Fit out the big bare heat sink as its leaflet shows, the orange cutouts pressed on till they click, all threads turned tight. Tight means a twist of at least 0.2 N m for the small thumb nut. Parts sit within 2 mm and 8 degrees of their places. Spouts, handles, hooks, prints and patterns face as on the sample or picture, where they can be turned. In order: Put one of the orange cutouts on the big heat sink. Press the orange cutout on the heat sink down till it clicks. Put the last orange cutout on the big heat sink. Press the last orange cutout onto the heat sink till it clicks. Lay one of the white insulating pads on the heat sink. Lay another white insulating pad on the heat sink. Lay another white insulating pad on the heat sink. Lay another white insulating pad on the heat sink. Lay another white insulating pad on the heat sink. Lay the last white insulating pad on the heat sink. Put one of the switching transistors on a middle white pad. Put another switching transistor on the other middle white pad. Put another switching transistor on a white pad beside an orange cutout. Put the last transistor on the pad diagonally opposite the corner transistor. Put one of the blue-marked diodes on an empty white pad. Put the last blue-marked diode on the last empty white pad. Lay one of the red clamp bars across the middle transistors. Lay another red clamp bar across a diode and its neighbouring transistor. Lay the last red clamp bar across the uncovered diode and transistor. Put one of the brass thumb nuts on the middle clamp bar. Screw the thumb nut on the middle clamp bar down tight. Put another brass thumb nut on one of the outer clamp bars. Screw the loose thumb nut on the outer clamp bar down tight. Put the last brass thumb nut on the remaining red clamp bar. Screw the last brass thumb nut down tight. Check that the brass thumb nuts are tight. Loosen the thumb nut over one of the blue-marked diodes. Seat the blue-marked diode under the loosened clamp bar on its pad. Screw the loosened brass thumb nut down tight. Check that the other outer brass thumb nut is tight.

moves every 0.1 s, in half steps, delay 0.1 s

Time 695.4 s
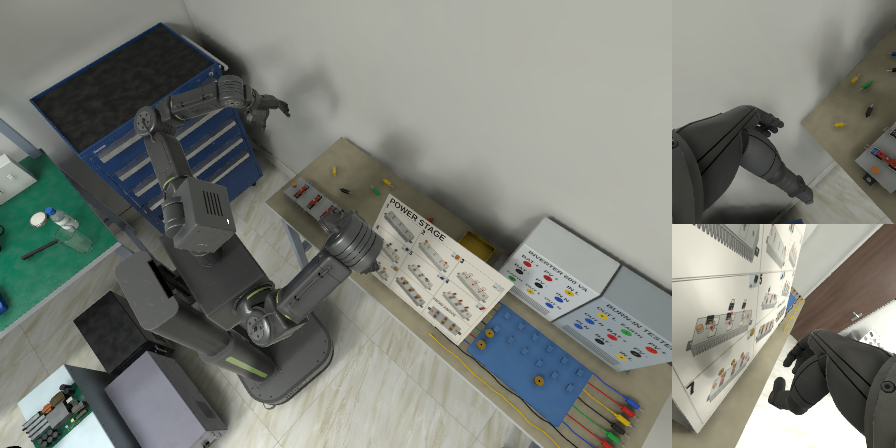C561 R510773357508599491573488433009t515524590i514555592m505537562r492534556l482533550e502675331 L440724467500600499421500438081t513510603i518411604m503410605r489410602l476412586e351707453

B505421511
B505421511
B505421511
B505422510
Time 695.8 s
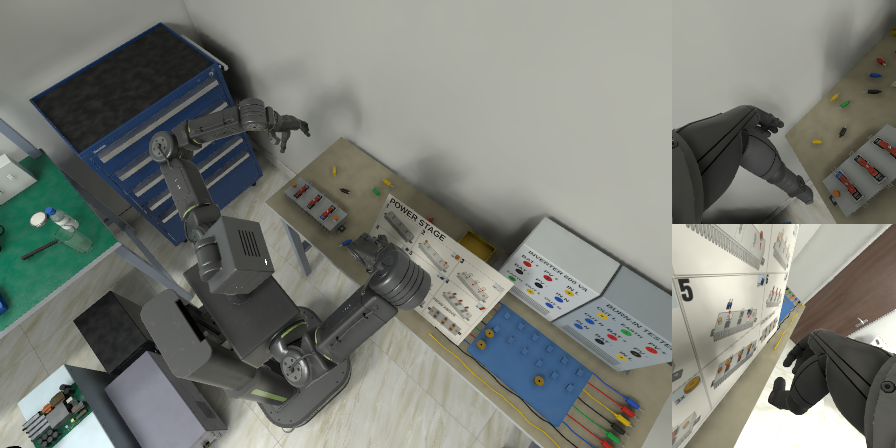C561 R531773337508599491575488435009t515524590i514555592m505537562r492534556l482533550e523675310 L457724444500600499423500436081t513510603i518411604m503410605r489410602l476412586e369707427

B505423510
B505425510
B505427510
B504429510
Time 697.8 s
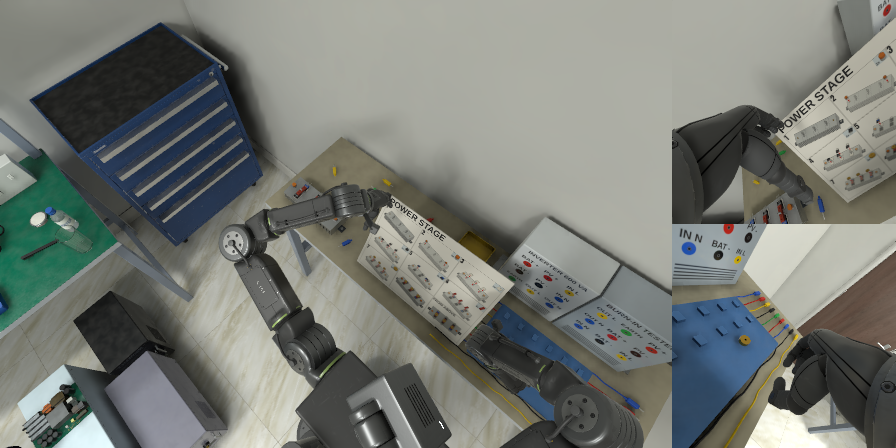C561 R599773277508599492581489442009t515524590i514555592m505537562r492534556l482533550e593675250 L516724378500600500429500429081t513510603i518411604m503410605r489410602l476412586e429707352

hold
hold
hold
Rt500500501i500501501m500500501
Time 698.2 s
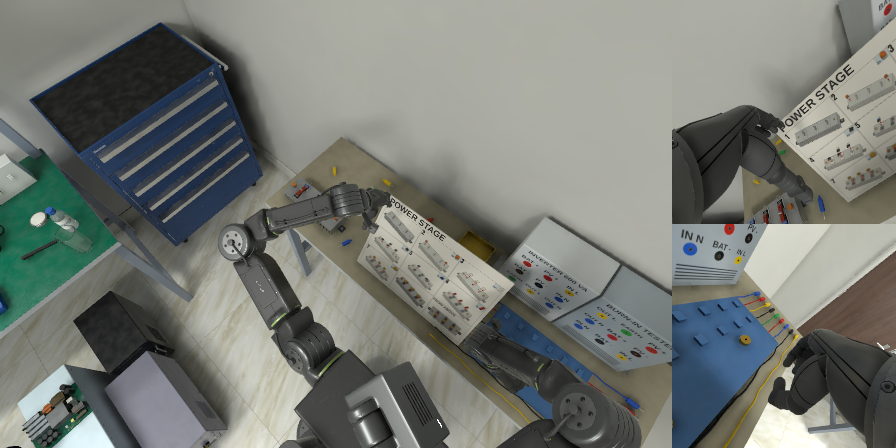C561 R599773277509599492581488442009t515524590i514555592m505537562r492534556l482533550e593675250 L515724378500600499429500429081t513510603i518411604m503410605r489410602l476412586e428707352

Rt500496506i499507508m500501506r500499503l501500501
Rt500483513i499518513m499508526r500498517l501498510
Rt501473513i502528511m498530540r497521541l500506530
Rt498471506i504524504m499549534r497550542l496533539
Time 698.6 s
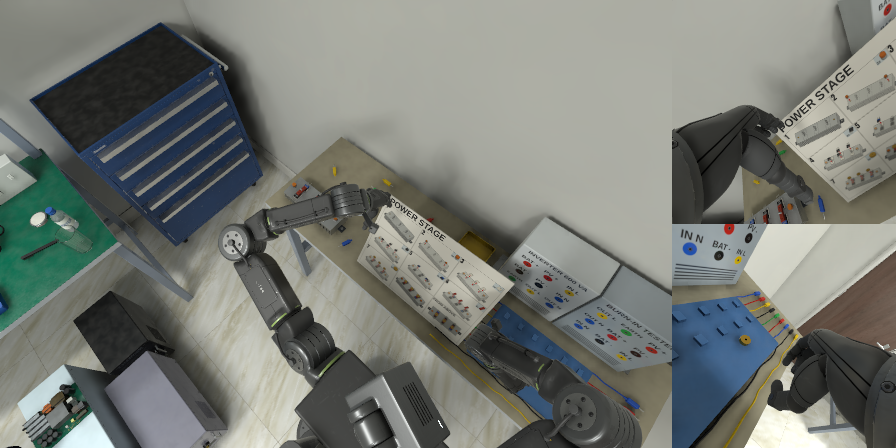C561 R599773277509599492581488442019t515519597i513564601m505537572r492532561l483532553e593675250 L515724378500600499429500429081t513510603i518411604m503410605r489410602l476412586e428707352

Rm500538517r498551526l493555524
Ri502505499m500523502r500536505l495543507
Rm500511499r501516499l498524495
Rl500509496
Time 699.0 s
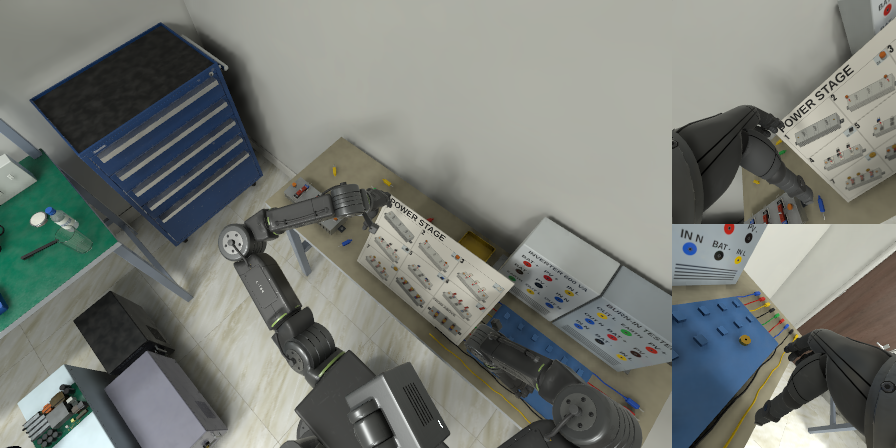C561 R599773277509599492581488442080t513491604i517588605m504581606r489579604l477573591e593675250 L515724378500600499429500429081t513510603i518411604m503410605r489410602l476412586e428707352

Rt500504501i500499500m500499500r500500499l500502499
R497506507502492501500t500511501i500493501m500491500r500492499l500495503
R494514522503482504500t500516501i500489500m500488500r500489500l500492504
R488526539505466504500t500513500i500492499m500488500r500488500l500492503
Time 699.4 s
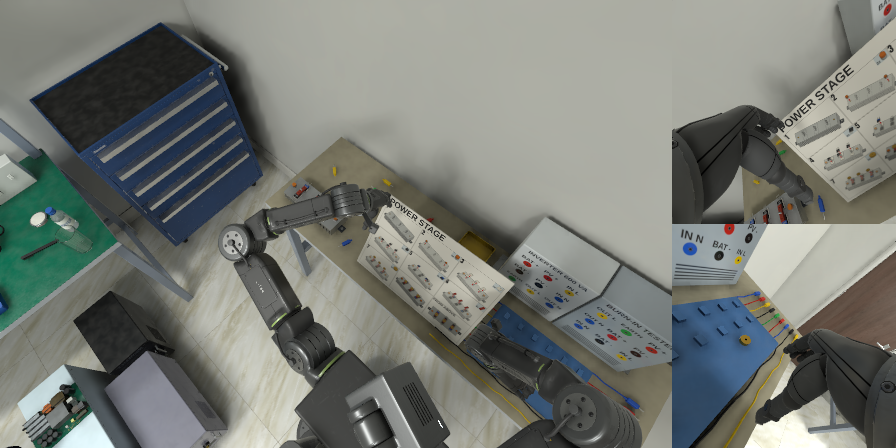C561 R599773278509599492581489443077t513494604i517584606m503585605r489586602l477584588e593675250 L515724378500600499429500429081t513510603i518411604m503410605r489410602l476412586e428707352

R485534555504452506500t500511500i500495498m500488500r500488500l500491503
R481540566505444507500i500493499m500488500r500488500l500491501
R480544573505440509500t500507500i500489500m500493500r500490500l500493501
R480546573506438510500t500505500i500494500m500495500r500495500l500495500e523548522
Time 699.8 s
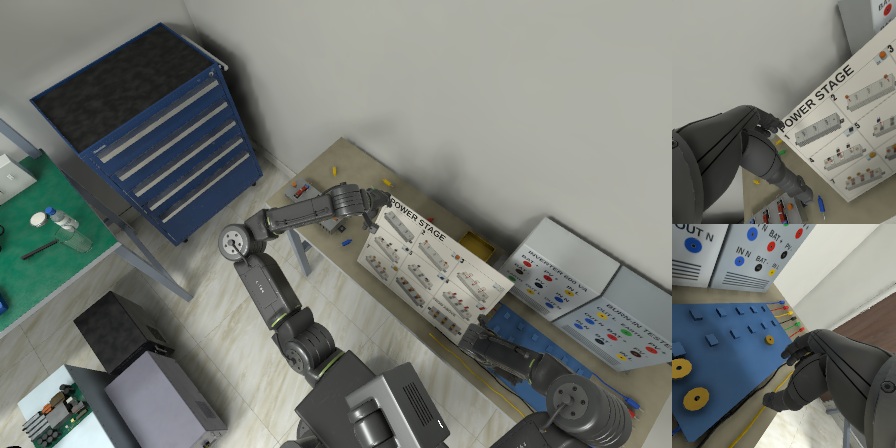C561 R596779286507600496593492463049t513510605i517573605m503569605r490570602l477572592e593679255 L515724378500600499429500429081t513510603i518411604m503410605r489410602l476412586e428707352

R481544571504438511500i500495500m500497500r500497500l500495500e542564509
R484538561505448509500t500501500i500499500m500499500e543562503
R490530548504458506500t500505499i500496500m500498500e533552500
R494518530503474504500t500501500i501498500m500499500e522534500
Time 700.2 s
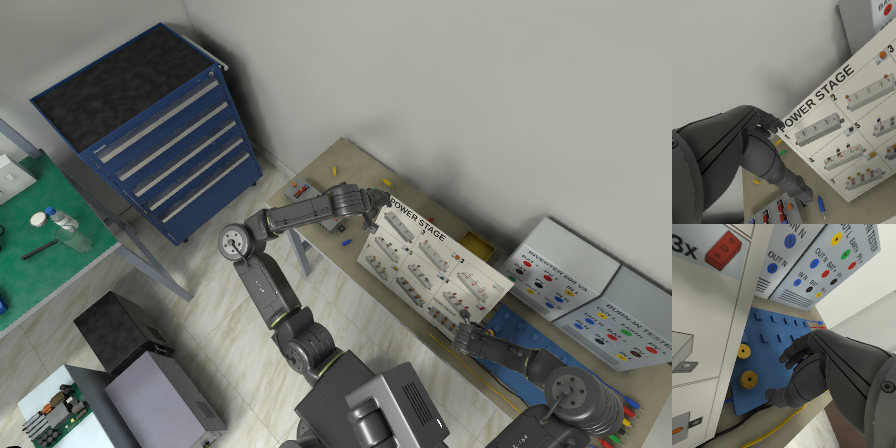C561 R593785297502600498600497494038t513514605i517566605m503564605r490565602l477566592e597688258 L515724378500600499429500429081t513510603i518411604m503410605r489410602l476412586e428707352

R496508513t500504500i500498500m500498500
R498502504502496501500t500499500m499500500
Rm500501500
Rm500501500
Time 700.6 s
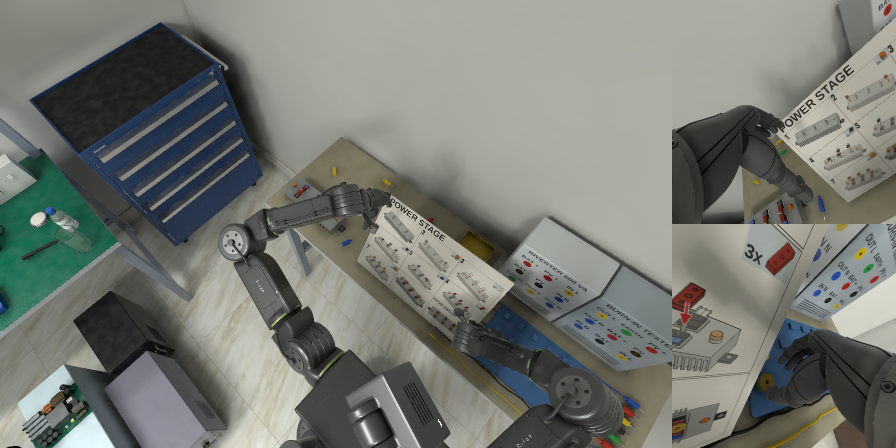C561 R592789303500600500600500509033t513517604i517563605m503563605r490564602l477565592e600692258 L515724378500600499429500429081t513510603i518411604m503410605r489410602l476412586e428707352

hold
R499504497
R499514497
R499524497
R501530498e509532509
